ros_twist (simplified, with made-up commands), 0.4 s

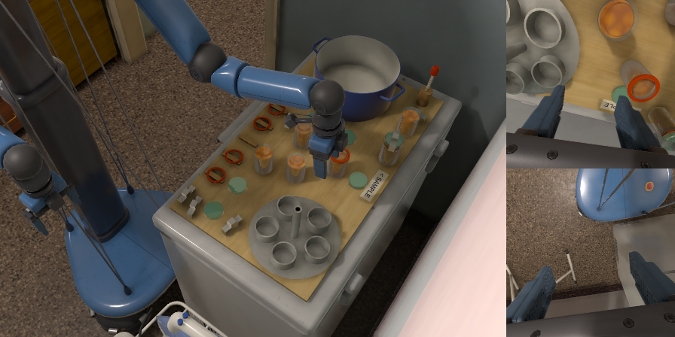R 174 -216 953, 0 0 -100, 0 100 0, 94. L 646 267 1012, 12 1 -99, -11 99 0, 64. Base. Camera 922 -406 2000, -35 46 -82, 81 59 -1

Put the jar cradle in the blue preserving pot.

right_twist: {linear: {x: 0.000, y: 0.000, z: 0.000}, angular: {x: 0.00, y: 0.00, z: 0.00}}
right_gripper: {position: 0.094}
left_twist: {linear: {x: 0.019, y: -0.228, z: 0.049}, angular: {x: 0.02, y: -0.29, z: -0.17}}
left_gripper: {position: 0.064}
cmd_vel: {linear: {x: 0.000, y: 0.000}, angular: {z: 0.000}}
